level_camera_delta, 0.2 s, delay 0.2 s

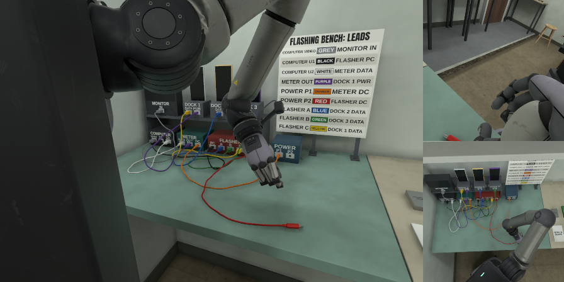R 133 250 439, 49 87 -8, -17 0 -99, 12, tips 14 22 91, 14 57 92, 5 37 62, -8 34 55. Base. Camera 362, -2 33 95, 100 5 0

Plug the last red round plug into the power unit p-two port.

R500565501500500500499t500500500m500500500r500500500 B500500500
